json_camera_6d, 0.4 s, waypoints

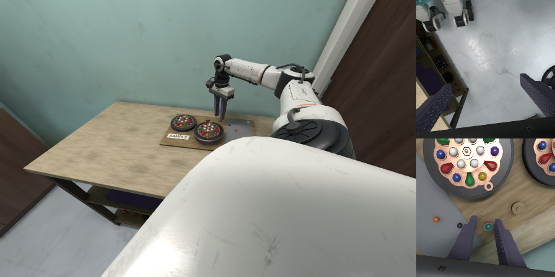R 62 -125 755, 0 74 67, -64 -52 57, 33. L -453 146 -114, 0 73 68, -49 60 -64, 128. Base. Head -61 43. Camera 485, 0 -73 -68
{"right": {"position": [0.062, -0.125, 0.755], "rotation": [-0.768, 0.431, -0.473, -0.640, -0.518, 0.567], "gripper": 0.033}, "left": {"position": [-0.453, 0.146, -0.114], "rotation": [0.874, 0.332, -0.356, -0.486, 0.596, -0.639], "gripper": 0.128}, "base": [0.000, 0.000, 0.000], "head": [-1.063, 0.749]}

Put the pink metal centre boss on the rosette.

{"right": {"position": [0.071, -0.129, 0.777], "rotation": [-0.663, 0.508, -0.550, -0.749, -0.450, 0.486], "gripper": 0.033}, "left": {"position": [-0.453, 0.147, -0.114], "rotation": [0.874, 0.331, -0.356, -0.486, 0.595, -0.640], "gripper": 0.128}, "base": [0.000, 0.000, 0.000], "head": [-1.063, 0.749]}
